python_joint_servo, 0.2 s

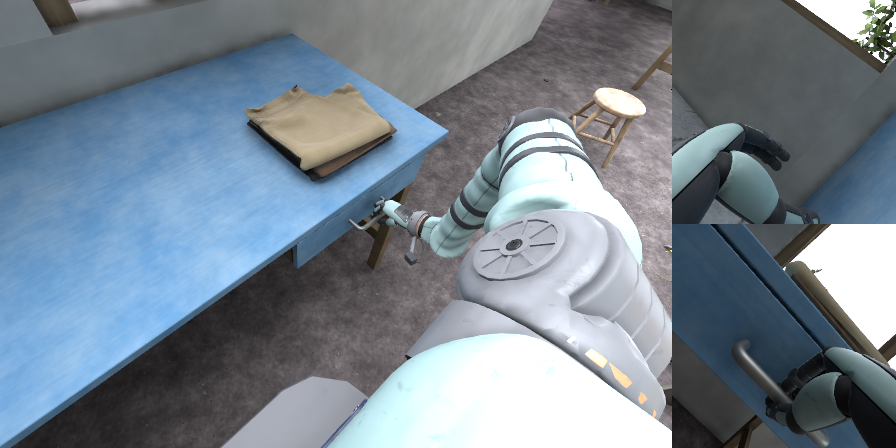R joints 45 77 -121 83 88 77 -24, 373 -513 703, 53 1 -85, 85 2 53, 0, tips 14 36 103, 19 42 105, 4 39 102. L joints 9 27 2 131 21 -59 39, 515 284 988, 71 0 -71, -71 0 -71, 54, tips 13 -6 105, 18 -73 105, 3 -73 105. Torso joints 240. Base. Head -43 49. Camera 114 -55 1356, 38 -45 -81, -68 -73 9
right.servo_j([0.778, 1.337, -2.107, 1.452, 1.536, 1.342, -0.427])
right.gripper.move(0.000)
right.move_thumb(0.014, 0.036, 0.103)
right.move_index(0.019, 0.042, 0.105)
right.move_middle(0.004, 0.039, 0.102)
left.servo_j([0.162, 0.465, 0.041, 2.286, 0.368, -1.036, 0.679])
left.gripper.move(0.054)
left.move_thumb(0.013, -0.006, 0.105)
left.move_index(0.018, -0.073, 0.105)
left.move_middle(0.003, -0.073, 0.105)
torso.move(0.240)
base.move(0.000, 0.000, 0.000)
head.move(-0.751, 0.848)

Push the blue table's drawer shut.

right.servo_j([0.784, 1.338, -2.106, 1.452, 1.540, 1.332, -0.424])
right.move_thumb(0.017, 0.057, 0.093)
right.move_index(0.016, 0.028, 0.098)
right.move_middle(0.004, 0.038, 0.102)
left.servo_j([0.162, 0.465, 0.041, 2.286, 0.368, -1.035, 0.679])
